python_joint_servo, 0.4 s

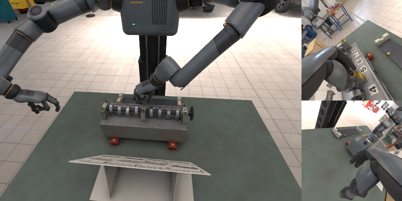R joints 40 71 -66 48 -52 88 43, 474 -459 185, 1 0 -100, -34 94 0, 72, tips 17 2 124, 28 91 125, 6 91 125, -13 40 67. L joints 90 51 -122 108 -49 11 123, 388 -1 195, -1 2 -100, -4 100 2, 19, tips 16 -29 123, 25 -65 124, 6 -65 124, -13 -40 66. Torso joints 833. Base. Camera 912 86 704, -72 -8 -69, -9 100 -2
right.servo_j([0.694, 1.247, -1.145, 0.840, -0.899, 1.537, 0.754])
right.gripper.move(0.072)
right.move_thumb(0.017, 0.002, 0.124)
right.move_index(0.028, 0.091, 0.125)
right.move_middle(0.006, 0.091, 0.125)
right.move_ring(-0.013, 0.040, 0.067)
left.servo_j([1.568, 0.888, -2.137, 1.893, -0.856, 0.189, 2.148])
left.gripper.move(0.019)
left.move_thumb(0.016, -0.029, 0.123)
left.move_index(0.025, -0.065, 0.124)
left.move_middle(0.006, -0.065, 0.124)
left.move_ring(-0.013, -0.040, 0.066)
torso.move(0.833)
base.move(0.000, 0.000, 0.000)

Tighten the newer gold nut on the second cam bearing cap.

right.servo_j([0.696, 1.261, -1.142, 0.867, -0.901, 1.532, 0.772])
right.move_thumb(0.017, 0.003, 0.124)
right.move_ring(-0.013, 0.040, 0.066)
left.servo_j([1.931, 0.646, -2.550, 2.130, -0.425, -0.456, 2.473])
left.move_thumb(0.016, -0.029, 0.124)
left.move_ring(-0.013, -0.040, 0.067)
torso.move(0.829)
